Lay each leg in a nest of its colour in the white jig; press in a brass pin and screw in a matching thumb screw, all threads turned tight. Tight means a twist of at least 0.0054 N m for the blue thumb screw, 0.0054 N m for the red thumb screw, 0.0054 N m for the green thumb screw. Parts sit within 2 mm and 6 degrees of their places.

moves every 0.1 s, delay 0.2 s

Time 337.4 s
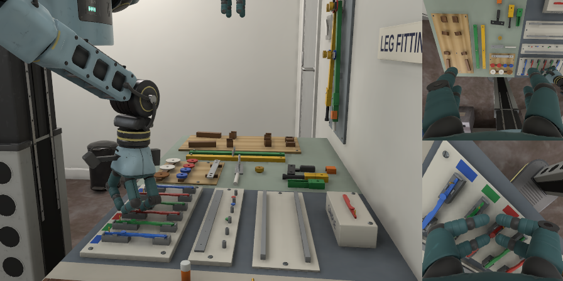C513 R461578424494600494427499568004t519490609i519510609m481510609r481490609e425481377 L513479519500600500488500401112t519566631i519434631m481434631r481566631e483438588

Rt500501500i500499500m500498499r500502499
Rt500501499i500497498m500496497r500504497
R498501501500504500500i500499498m500498497r500502497
R496500504500524500500
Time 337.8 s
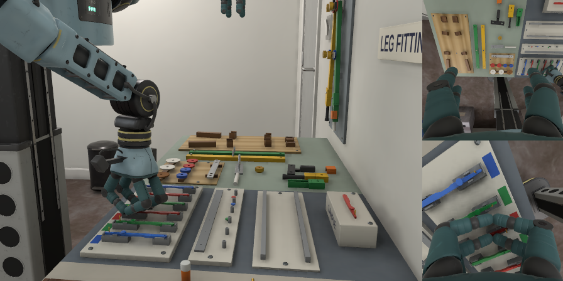C513 R461578423495600493418500557000t519494609i519507609m481508610r481492610e425481377 L512479519500600500488500401112t519566631i519434631m481434631r481566631e483438588

R494500507500548500500t500500499
R493500510500565500500e499503501
R494500511500572500500e499501500
R497500512500574500500
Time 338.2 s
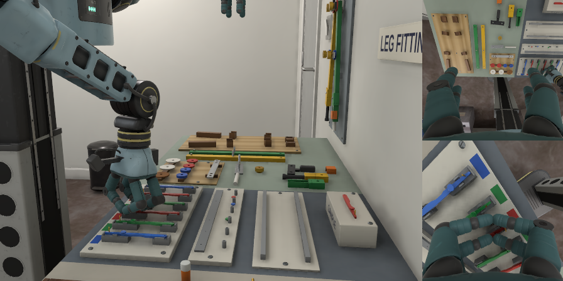C513 R460578425493600495441500581000t519493608i519507608m481508609r481492609e424482377 L513479519500600500488500401112t519566631i519434631m481434631r481566631e483438588

R499499512500571500500
R500499509500551500500t500499500i500501500m500499499r500501499
Rt500497501i500503501m500502500r500498500
R499500502500510500500t500495501i500505501m500504501r500496501
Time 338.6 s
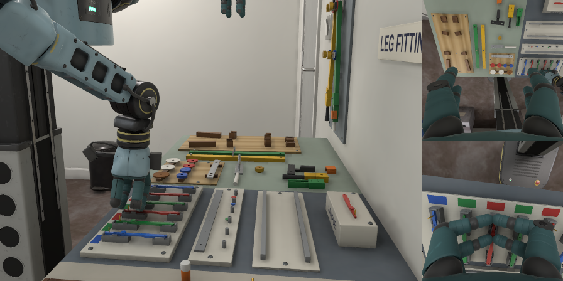C513 R459579429492600502520500598000t519493608i519507608m481508609r481492609e424483377 L513479519500600500488500401112t519566631i519434631m481434631r481566631e483438588

hold
Rm500503500r500497500
hold
hold
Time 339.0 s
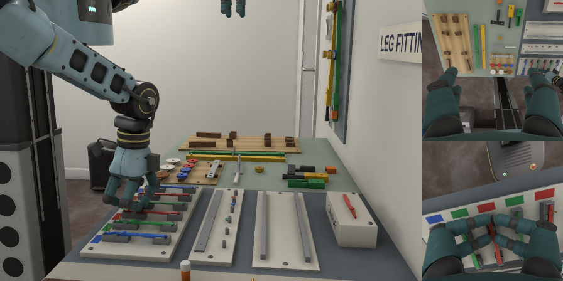C513 R459579429492600503535500594007t519488609i519512609m481511609r481489609e423483377 L513479519500600500488500401112t519566631i519434631m481434631r481566631e483438588

Rt500498500i500502500m500502500r500498500
Rm500502500r500498500
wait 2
R499498501
R499497501
R499496500
hold
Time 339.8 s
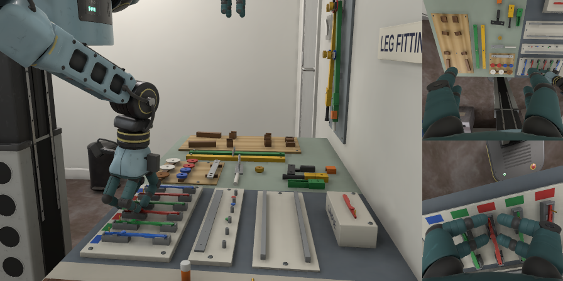C513 R459578429492600503535500594011t519486609i519514609m481514609r481486609e423483377 L513479519500600500488500401112t519566631i519434631m481434631r481566631e483438588

hold
hold
R510494505500506501500t500498500i500502500m500502500r500498500
R523488510501515501500
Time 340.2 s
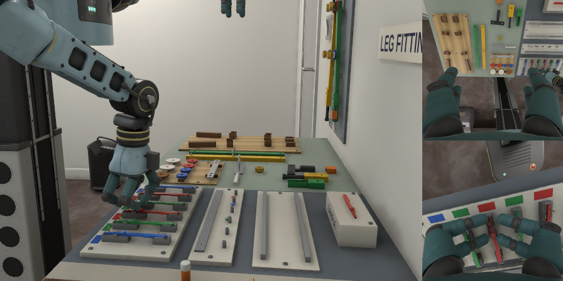C513 R459578429492600503535500594011t519486609i519514609m481514609r481486609e423483377 L513479519500600500488500401112t519566631i519434631m481434631r481566631e483438588

R542488517502527503500
R558491523503537503500
R569496527503543504500
R574498528504546503500
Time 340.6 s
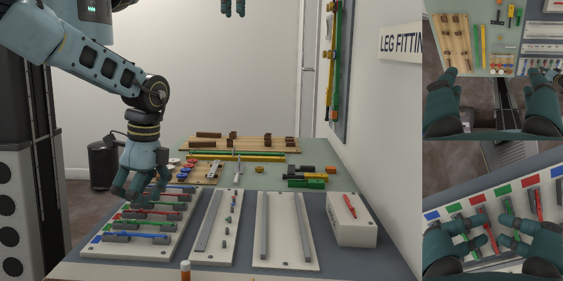C513 R471575434490599507558500582015t519484609i519516609m481516609r481484609e430486380 L512479519500600500488500401112t519566631i519434631m481434631r481566631e483438588

R574501527505546503500
R570504525505544502500e538518532
R558509520504537501500e532514530
R543513514503528500500
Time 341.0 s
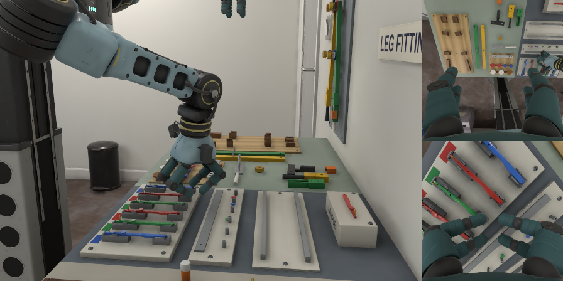C513 R496575443491598517591501541015t519484609i519516609m481516609r481484609e444494390 L513479519500600500488500401112t519566631i519434631m481434631r481566631e483438588

R525511508501517499500
hold
hold
hold
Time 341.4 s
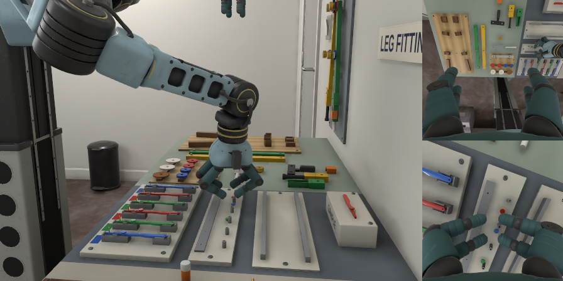C513 R507578447495598521598501517015t519484609i519516609m481516609r481484609e450497397 L513479520500600500488500401112t519566631i519434631m481434631r481566631e482438589

hold
hold
R499503500
R499505500
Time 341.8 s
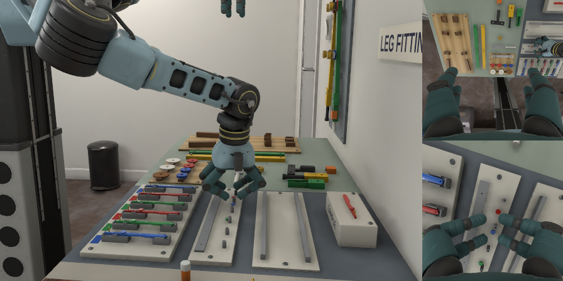C513 R508579447496598520599500516015t519484609i519516609m481516609r481484609e450497397 L513479520500600500488500401112t519566631i519434631m481434631r481566631e482438589

R499507501
R499507501t500505500i500495500m500495500r500505500
R499505501
Rt500505500i500495500m500495500r500505500
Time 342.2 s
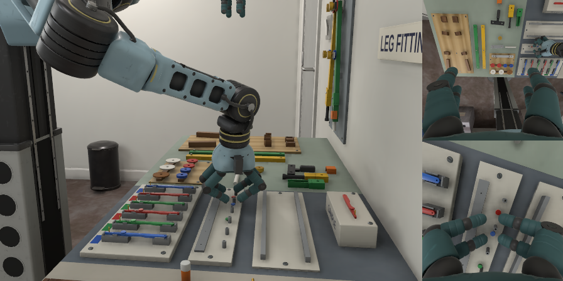C513 R508581447496598520599500516014t519485609i519515609m481515609r481485609e450498397 L513479520500600500488500401112t519566631i519434631m481434631r481566631e483438589

Rt500505500i500495500m500495500r500505500
Rt500505500i500495500m500495500r500505500
Rt500505500i500495500m500495500r500505500
Rt500502500m500497500r500503500
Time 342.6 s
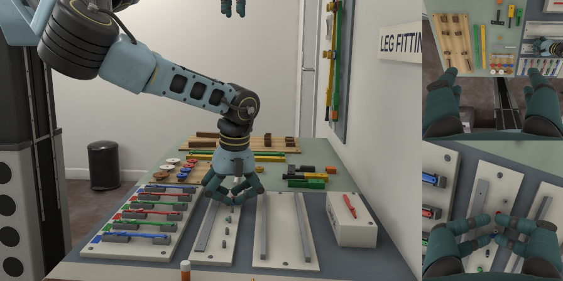C513 R508582447496598520599500516001t519492609i519509609m481509609r481491609e450498398 L513479520500600500488500401112t519566631i519434631m481434631r481566631e483438589

Rt500502498i500497498m500497498r500503498
Rt500501498
hold
hold
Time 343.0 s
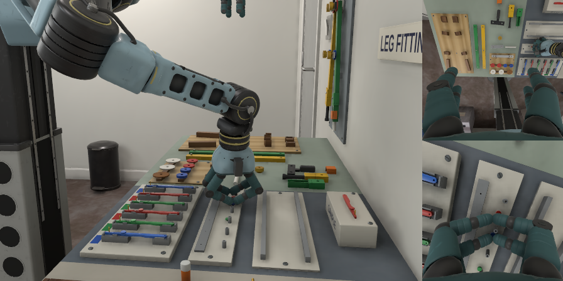C513 R508581447496598520599500516000t519494609i519507609m481508610r481492610e450498398 L513479520500600500488500401112t519566631i519434631m481434631r481566631e483438589

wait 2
R499498500
R498496501501499499500
R495488502501494499500
R488481505500485500500
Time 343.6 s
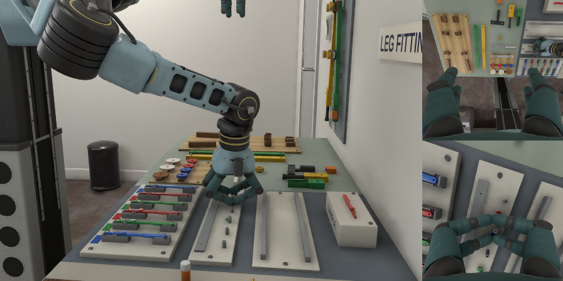C513 R508581447496598520599500516000t519494609i519506609m481508609r481492609e450498397 L513479520500600500488500401112t519566631i519434631m481434631r481566631e483438589

R476480508500468500500
R463483512500451500500
R456488514500440500500
R454492514499435500500
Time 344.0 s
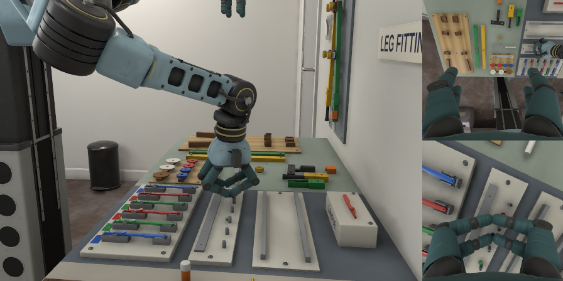C513 R503576449493598519592499539000t519494609i519506609m481508609r481492609e449496395 L513479519500600500488500401112t519566631i519434631m481434631r481566631e483438589

R454495513499433501500i500499498e507494501
R456496512499432501500
R458497511500432501500i500499499
R460498510500433501500
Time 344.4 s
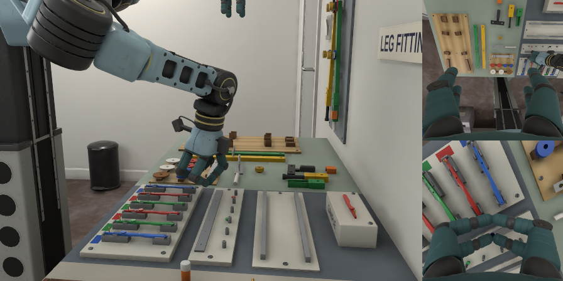C513 R486573454481598507532500595000t519494608i519507608m481508609r481492609e450494394 L513479520500600500488500401112t519566631i519434631m481434631r481566631e483438589

R462500510500433501500
R465501511499434501500
R469504511499439500500e513499512
R474506510499446500500i500498499
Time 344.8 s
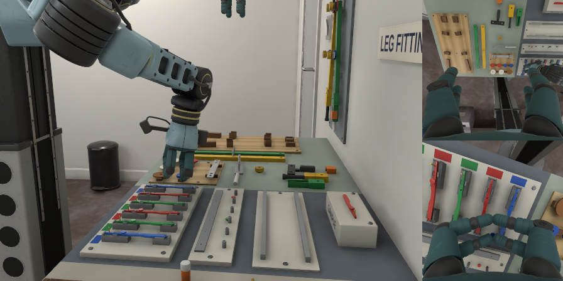C513 R474573456481598493464500593000t519494608i519507609m481508609r481492609e452493396 L513479520500600500488500401112t519566631i519434631m481434631r481566631e483438588

R483505507500464500500
hold
hold
hold
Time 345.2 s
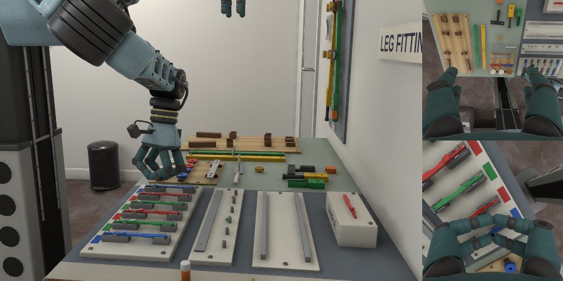C513 R466575459488598483418500558000t519494608i519507609m481508609r481492609e455493399 L513479520500600500488500401112t519566631i519434631m481434631r481566631e483438588

R499500500500500500500
hold
R499501501
R499504502
R499505502
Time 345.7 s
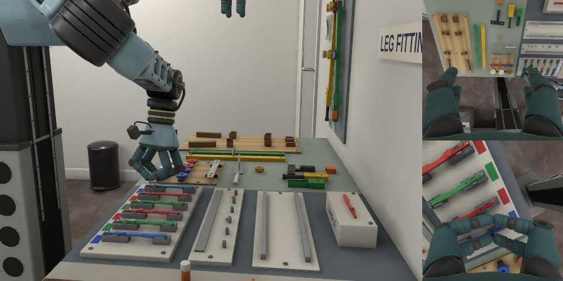C513 R466575459488598483418500557000t519494608i519507609m481508609r481492609e455493399 L513479520500600500488500401112t519566631i519434631m481434631r481566631e483438589

R499506501
R499505500
R499504500
R498503501500513500500
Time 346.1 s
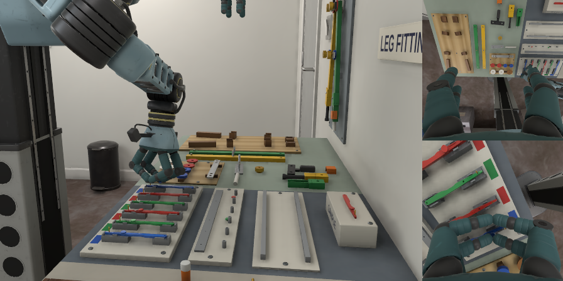C513 R466577459488598483418500557000t519494608i519507609m481508609r481492609e456494400 L513479520500600500488500401112t519566631i519434631m481434631r481566631e483438589

R495502504500536500500
R493501506500557500500
R492500508500570501500
R494500510500574501500
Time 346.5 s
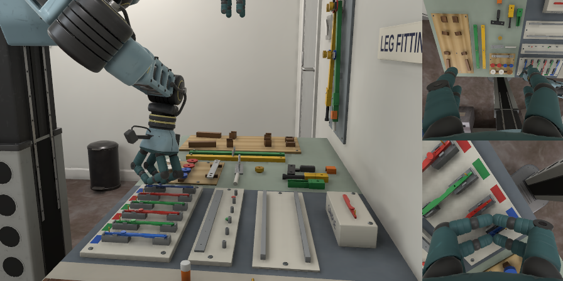C513 R465578461483598490449500586000t519494608i519507609m481508609r481492609e453496399 L513479520500600500488500401112t519566631i519434631m481434631r481566631e483438589

R496500511500575501500e479508490
R499500511500575500500e479507490
R502500512500575500500
R505500511500575500500
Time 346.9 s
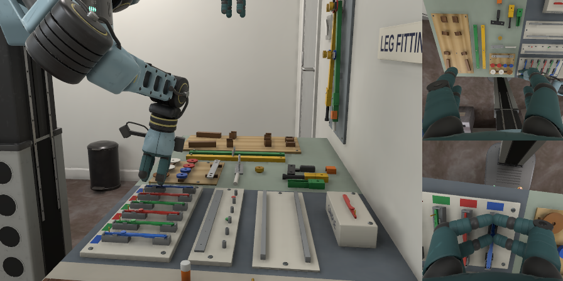C513 R464578464480598504523500597000t519494608i519507609m481508609r481492609e446500396 L513479520500600500488500401112t519566631i519434631m481434631r481566631e483438589

R507500509501576500500
R507500507501562500500i500499499m500498498r500502499
R504500504501539500500t500498500i500502500m500501499r500499499
Rt500495500i500504500m500503499r500497500
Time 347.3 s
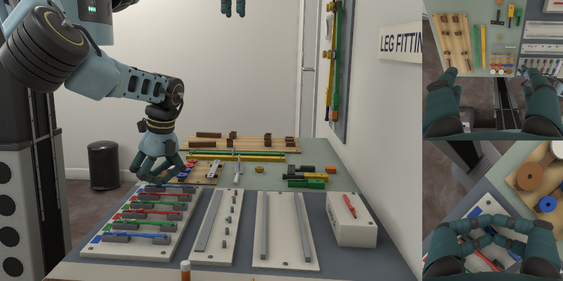C513 R466578468490598518588500547000t519494608i519507609m481508609r481492609e438503393 L512479519500600500488500401112t519566631i519434631m481434631r481566631e483438589

R500500502i500505500m500504500r500496500
Rt500496501
hold
R497499499499487499500
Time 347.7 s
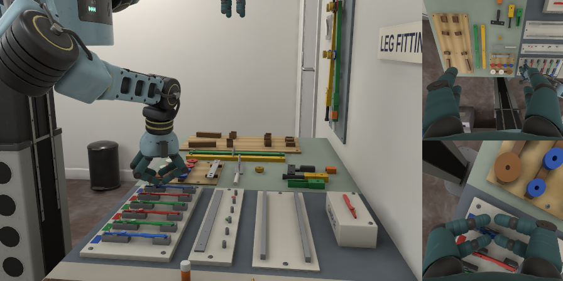C513 R467578468493598520594500533006t519489609i519511609m481511609r481489609e436503393 L513479520500600500488500401112t519566631i519434631m481434631r481566631e483438588

R494498497498464498500
R492498494497442498500e521491505
R491498492497430497500e524489506
R492499490497426497500e524488506
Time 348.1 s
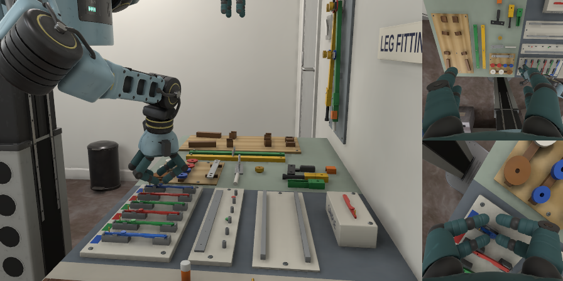C513 R466577467489598515578499562008t519488609i519512609m481512609r481488609e439502393 L512479519500600500488500401112t519566631i519434631m481434631r481566631e483438588

R495499489498426496500
R497500487499426496500
R500501487500425496500
R503502488500425496500
